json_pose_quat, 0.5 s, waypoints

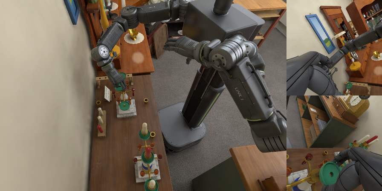R 532 -43 274, 0 0 -100, -40 92 0, 50, tips 13 9 104, 20 71 106, 5 72 105, -9 36 47, -18 36 43. L 317 124 562, -2 -48 -88, -45 79 -42, 81, tips 13 10 103, 18 -89 104, 3 -90 105, -11 -90 102, -24 -88 86. Base. Camera 619 512 951, -22 -54 -81, -93 38 0
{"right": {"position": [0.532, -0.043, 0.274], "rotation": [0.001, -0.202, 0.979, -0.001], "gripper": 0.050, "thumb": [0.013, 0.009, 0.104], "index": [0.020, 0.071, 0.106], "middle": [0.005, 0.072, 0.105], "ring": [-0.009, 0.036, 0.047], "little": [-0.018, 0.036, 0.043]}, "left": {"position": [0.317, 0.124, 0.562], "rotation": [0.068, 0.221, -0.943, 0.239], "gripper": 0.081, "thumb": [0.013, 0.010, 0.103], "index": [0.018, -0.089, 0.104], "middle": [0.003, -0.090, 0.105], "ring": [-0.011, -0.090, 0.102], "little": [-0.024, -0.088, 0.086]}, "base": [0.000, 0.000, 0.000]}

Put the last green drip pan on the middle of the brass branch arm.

{"right": {"position": [0.516, -0.052, 0.250], "rotation": [0.001, -0.203, 0.979, -0.001], "gripper": 0.035, "thumb": [0.013, 0.021, 0.103], "index": [0.019, 0.065, 0.106], "middle": [0.005, 0.065, 0.104], "ring": [-0.009, 0.036, 0.046]}, "left": {"position": [0.317, 0.123, 0.562], "rotation": [0.068, 0.224, -0.942, 0.239]}}
